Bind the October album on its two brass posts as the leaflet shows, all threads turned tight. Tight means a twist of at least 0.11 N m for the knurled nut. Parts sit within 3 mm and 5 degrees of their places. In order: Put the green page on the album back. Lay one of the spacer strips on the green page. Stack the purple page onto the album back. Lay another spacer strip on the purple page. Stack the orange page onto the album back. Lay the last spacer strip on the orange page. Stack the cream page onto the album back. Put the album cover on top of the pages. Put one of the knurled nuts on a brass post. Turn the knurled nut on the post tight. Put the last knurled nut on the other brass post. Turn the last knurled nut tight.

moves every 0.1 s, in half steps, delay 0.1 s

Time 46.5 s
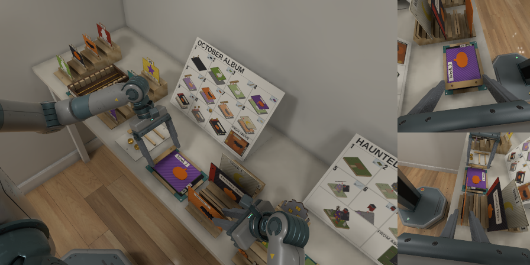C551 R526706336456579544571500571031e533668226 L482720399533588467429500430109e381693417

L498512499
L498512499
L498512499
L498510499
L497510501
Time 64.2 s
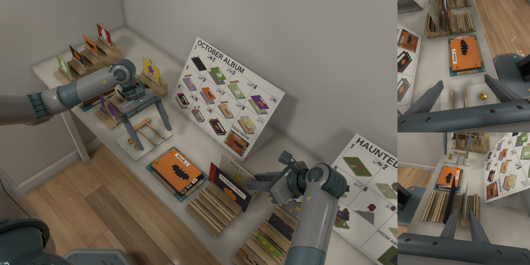C551 R553700362457579544571500570031e542666260 L471715415535587465429500430121e369688424

L430504591535500535500e486410575
L431512587533500534500e487418565
L439516577529500528500e491438546
L453516558522500522500e496456530
L468510540516500516500e499470521
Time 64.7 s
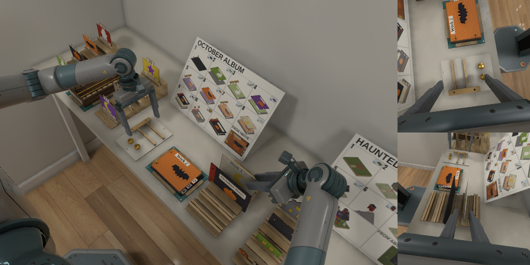C551 R553700363457579544571500570031e542666260 L458717432514598486429500430121e367674436

hold
hold
hold
hold
L498498499
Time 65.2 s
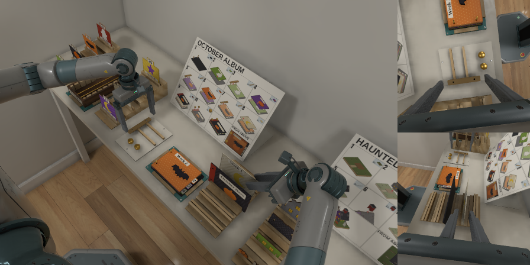C551 R552700363457579544571500570031e542666260 L454718437507599493429500430121e366670439

hold
L498504499
L498516499
L498530499
L498538499
L497538501
L498532499
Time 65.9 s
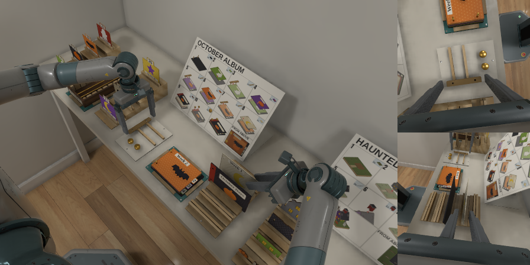C551 R553700363457579544571500570031e542666260 L454723437507599493429500430121e366671438

L498520499
hold
hold
hold
hold
L498498499500500500484
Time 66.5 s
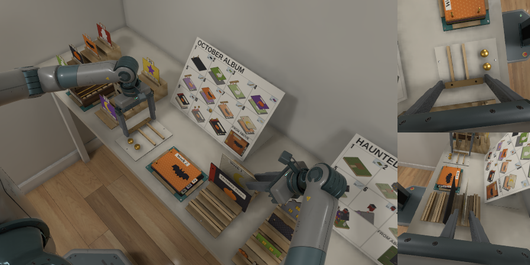C551 R553700363457579544571500570031e542666260 L454726438507599493429500430121e365672437

hold
hold
hold
L499492497
L501480496
L510466482
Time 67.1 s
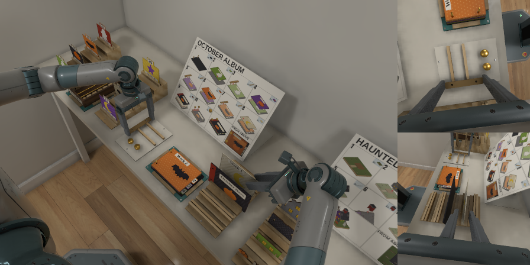C551 R553700363457579544571500570031e542666260 L454726437507599492429500430109e365672437

L523456461
L541456433e550484508
L558464407e570486504
L570472390e585478505
L575478380e597490492
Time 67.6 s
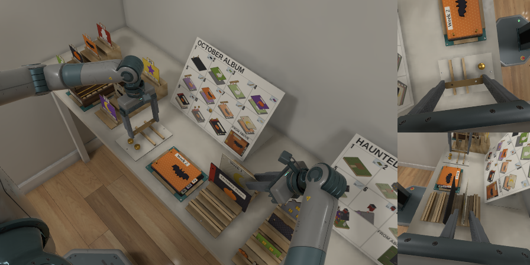C551 R552700363457579544571500570031e542666260 L461719427507599493429500430109e372670438

L578482378e602486490
L575488381e602488485
L567498400e588494481
L551510422
L533518450
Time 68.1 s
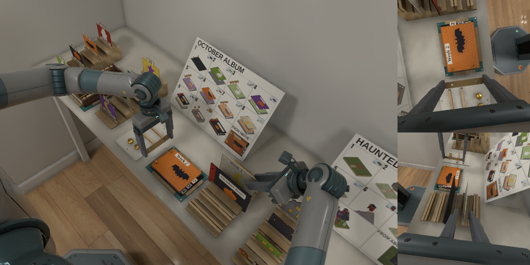C551 R553700362457579544571500570031e542666260 L476717406507600493429500430109e391668437

L519518475
L506514489
hold
hold
hold
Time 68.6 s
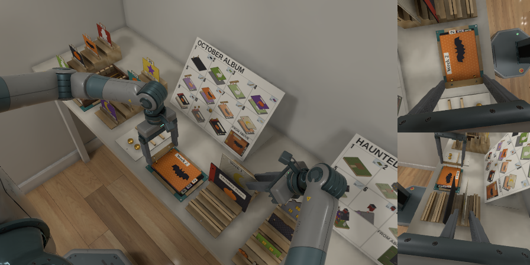C551 R553700362457579544571500570031e542666260 L479720401507599493429500430109e396669434

hold
hold
L497498501
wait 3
L501498498
L504498495
L505500491
L505500491
L505502491
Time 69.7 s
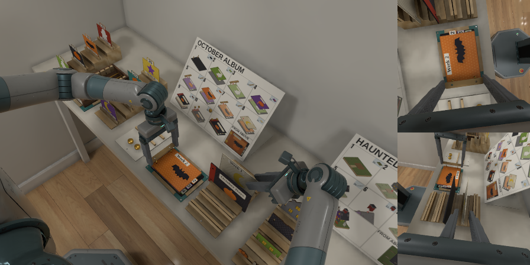C551 R553700362457579544571500570031e542666260 L480720401507599493429500430109e397669433

L504502493
L501506496
L501508498
L498512499
L498512499
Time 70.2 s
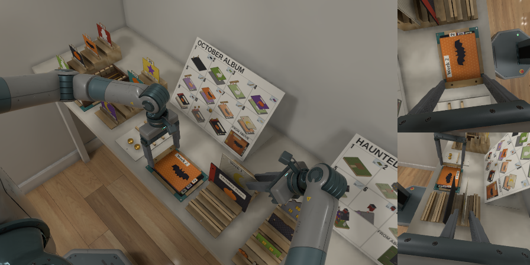C551 R553700362457579544571500570031e542666260 L481721399507599493429500430109e398670433

L498512499
L498512499
L498510499
L498508499
L498498499
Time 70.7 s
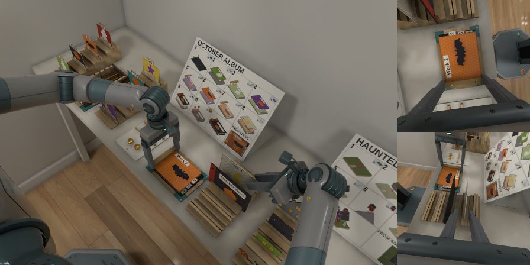C551 R553700362457579544571500570031e542666260 L481723399507599493429500430110e397671432

hold
hold
hold
hold
hold
hold
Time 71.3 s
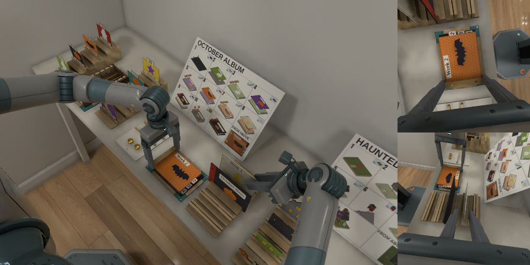C551 R553700362457579544571500570031e542666260 L481723399507599493429500430109e397671432

hold
L496500499
hold
L496502499
L498504499
L497506501
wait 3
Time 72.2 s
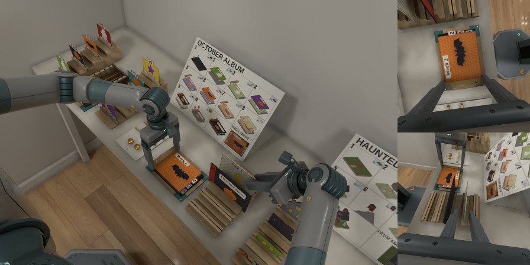C551 R553700362457579544571500570031e542666260 L481724399507599493429500430109e397671432

hold
R497498501500500500470 L498500499500500500519
hold
L498498499
hold
R496496499 L496494501
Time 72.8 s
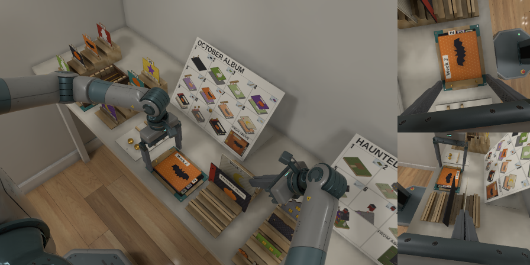C551 R553700363457579544571500570002e542666260 L481725399507599493429500430128e397671432

R496488499 L494484504
R496476501 L489468507501500498500
R492454506 L485444512500504494500
R484432516497502503500 L484424518499506489500
R471410530494504506500 L486414518496512480500
